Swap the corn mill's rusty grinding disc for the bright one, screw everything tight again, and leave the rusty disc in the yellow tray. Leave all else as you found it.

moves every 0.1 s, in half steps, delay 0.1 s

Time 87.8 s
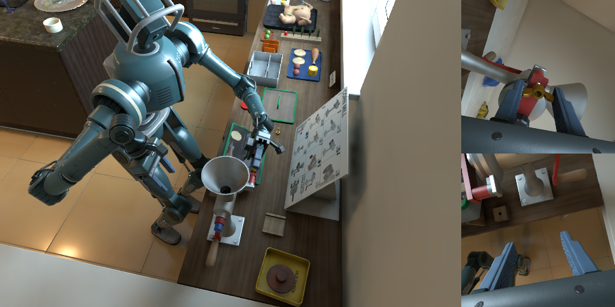C550 R458701391540591492480501402060e376694380 L520710407479499402522403496039e518727533

L499500489
L498500492
L500500500
hold
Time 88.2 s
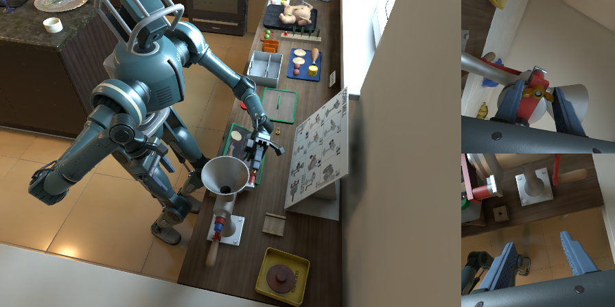C550 R458701391540591492480501402060e376694380 L520710406479499402522403496039e518727532

hold
hold
hold
hold
L500500500490500456500
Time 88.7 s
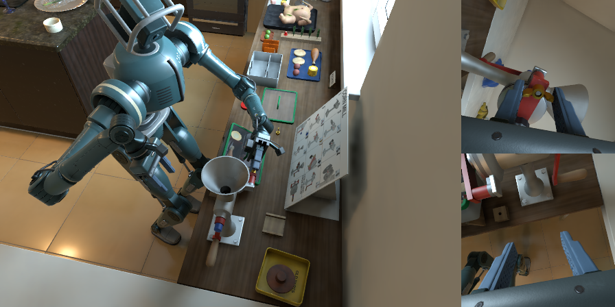C550 R458701391540591492480501402060e376694380 L520710406479499402522403496039e518727532

L500500500483500418500
L500500500487500434500
L500500500493500474500
hold
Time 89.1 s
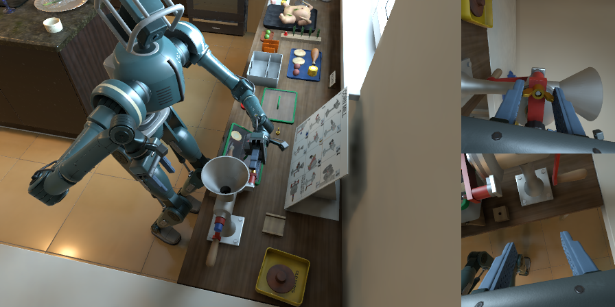C550 R458701391540591492480501402060e376694380 L520710406479499402483402505039e516729531

hold
L500500500500500500514
hold
hold
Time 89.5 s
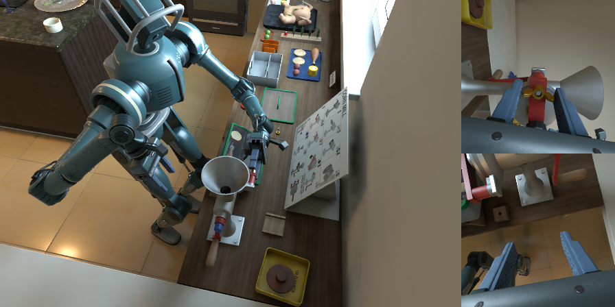C550 R458701391540591492480501402060e376694380 L520710406479499402482402505052e516729531

hold
L504500500
L523496501
L542486502499500503500
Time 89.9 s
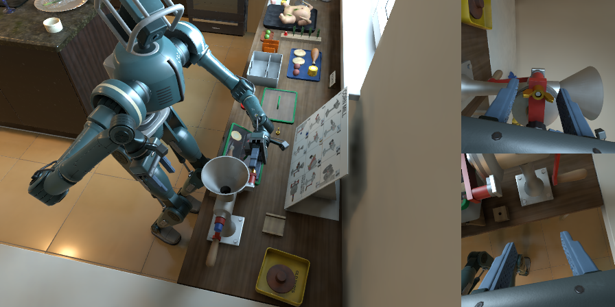C550 R458701391540591492480501402060e376694380 L521710406479499402482402505053e516729531

L531454503501500515500
L506428503506500528500
L476436506508500536500
L457466509509500538500
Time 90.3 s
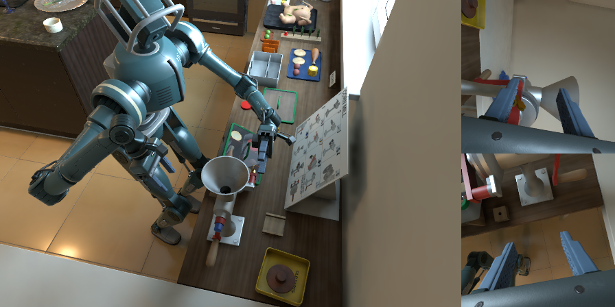C550 R458701391540591492480501402060e376694380 L524699407479499402499400501053e521722531

L453510510509500538500
L461536508508500539500
L497554499508500539500
L538554491508502539500
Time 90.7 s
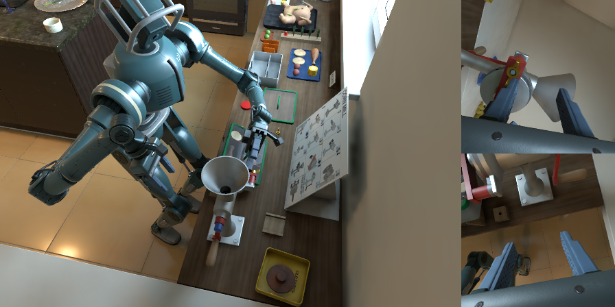C550 R458701391540591492480501402060e376694380 L518703408480499402526404496052e521723534

L568528486508502539500
L574498485509500538500
L541464492509498538500
L503448501507498537500
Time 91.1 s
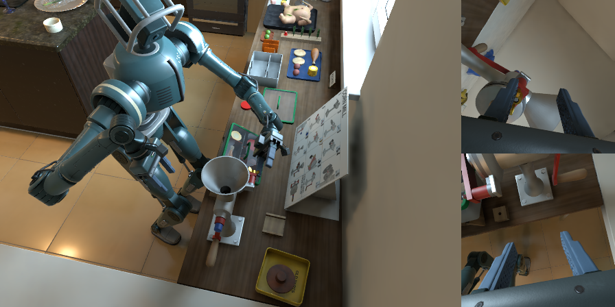C550 R458701391540591492480501402060e376694380 L530705405479500402552415489053e520722529

L465462507507498537500
L448492510508500539500
L463532507508500539500
L496564500508500539500
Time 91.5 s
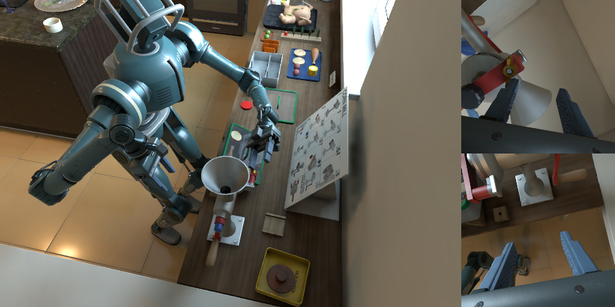C550 R458701391540591492480501402060e376694380 L523701407480499402570430486052e523718533

L527570492509502538500
L557556487509500538500
L558510489509500538500
L545468494509498538500
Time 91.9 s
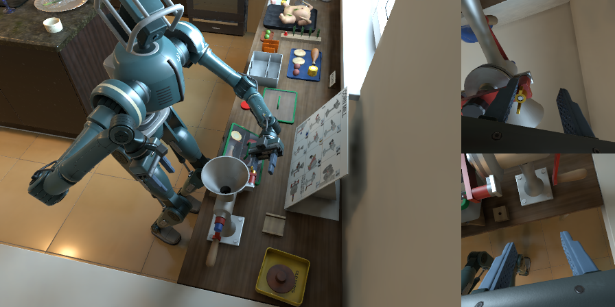C550 R458701391540591492480501402060e376694380 L529712405479499402586453482053e519724531

L512446501508498536500
L475448504507498537500
L455490509505498529500
L454534507504500520500
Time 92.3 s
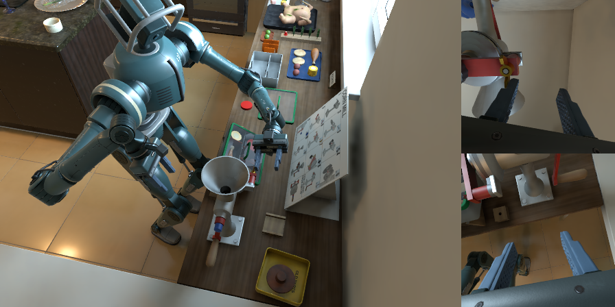C550 R458701391540591492480501402060e376694380 L528703405480500402596479481052e524717532

L477562503504502512500
L505566497
L538544491
L555508488500500500500
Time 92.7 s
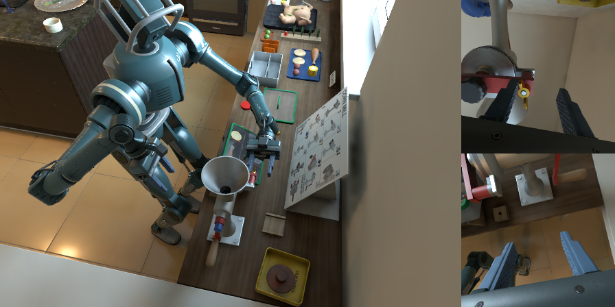C550 R458701391540591492480501402060e376694380 L526713405479500402597485479053e521723532

L546466493
L519442497
L477446503
L450468509
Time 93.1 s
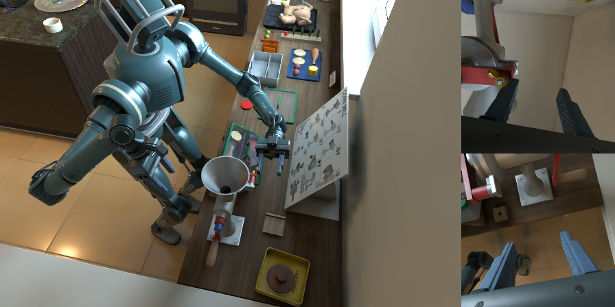C550 R458701391540591492480501402060e376694380 L532706404479500402597485480052e521720529

L453514510
L469546505
L501566497
L530560493
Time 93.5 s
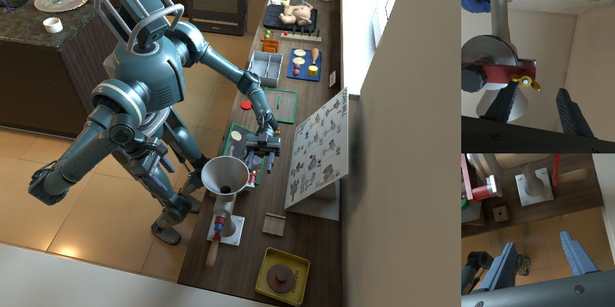C550 R458701391540591492480501402060e376694380 L524709406479499402597485480053e522720533

L549518489
L554476491
L533454494
L504452500
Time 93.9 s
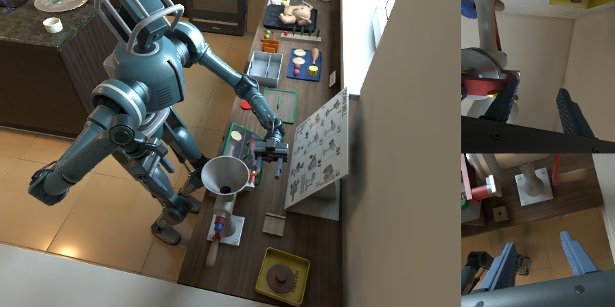C550 R458701391540591492480501402060e376694380 L533711404479500402597484479053e519723528

L484466504
L477474503
L475488504e513486516
L472494504
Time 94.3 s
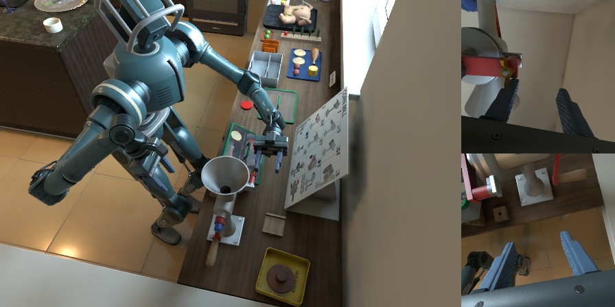C550 R458701391540591492480501402060e376694380 L530704404480500402597485480052e522718530

L477498503
hold
L483498502500504500500
hold
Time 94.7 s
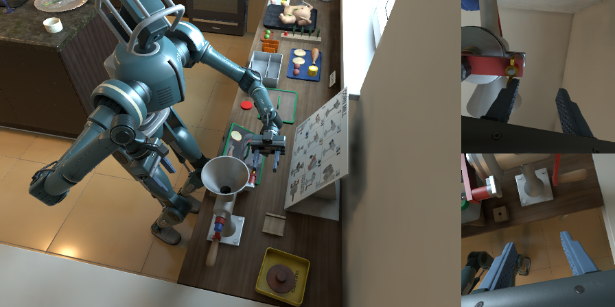C550 R458701391540591492480501402060e377694380 L529704405481500402597484482051e524717532

hold
L480498502
L479498502
hold
hold
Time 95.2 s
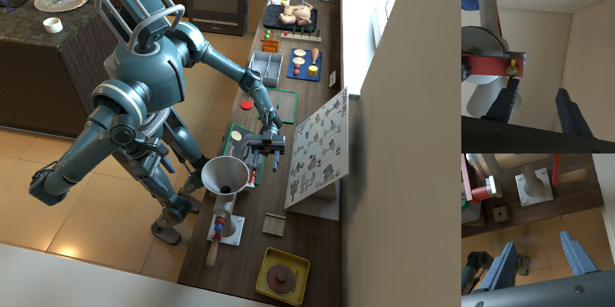C550 R458701391540591492480501402060e376694380 L529704405482500402597484482051e524717532

L474500503
L470500503
L470500503
hold
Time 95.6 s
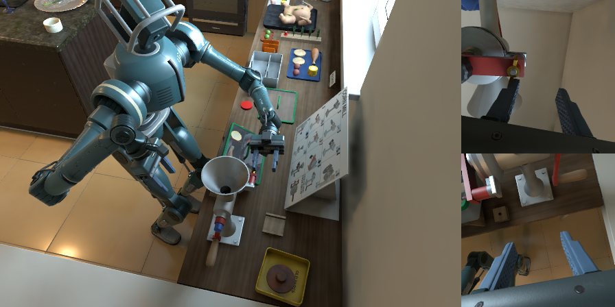C550 R459701391540591492480501402060e377694380 L528704405483499402597484483050e524716533

hold
L501498518504510498500
L529498532506512494500
L550504555517518482500
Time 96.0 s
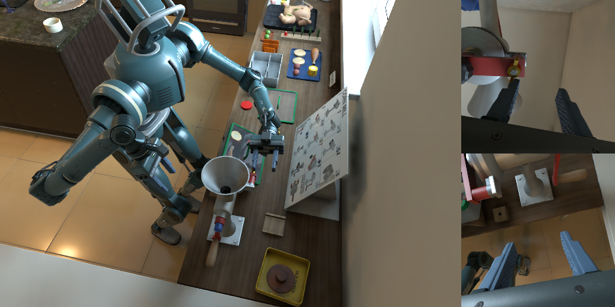C550 R458701390540591493480501402060e376694380 L529704405482500402597483482051e524716533

L565512565526520468500
L551522570531524461500
L535532577533524460500
L522536586533524460500
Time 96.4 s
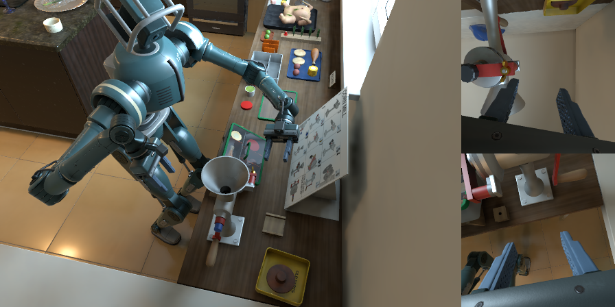C550 R458701391540591492480501402060e376694380 L539707417471520406589469466053e529709538

L512538589532524458500
L503538589532524458500
L498536590532522458500
L494536590533522460500
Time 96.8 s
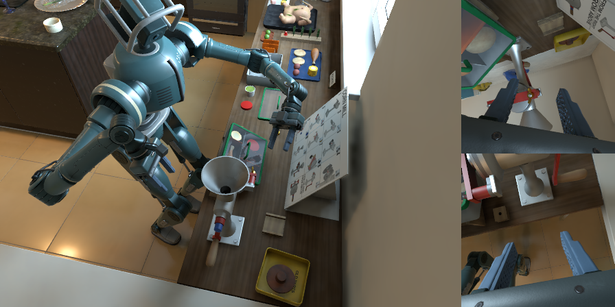C550 R458701391540591492480501402060e376694380 L542714436467549419569455444053e532701549

L494536590533522460500
L495534591533522460500
L495532591532524458500
L496532593532524458500
